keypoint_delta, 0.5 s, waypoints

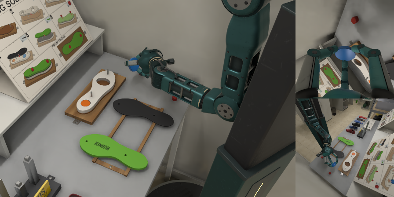R 15 823 1019, -48 62 62, -35 51 -79, 43, tips 0 -29 152, 25 15 152, -27 15 152. Base. Camera 934, 5 71 71, 100 -8 0

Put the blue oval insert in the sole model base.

R423476518497572424557547437t500514495i480489491m519490492 B500500500
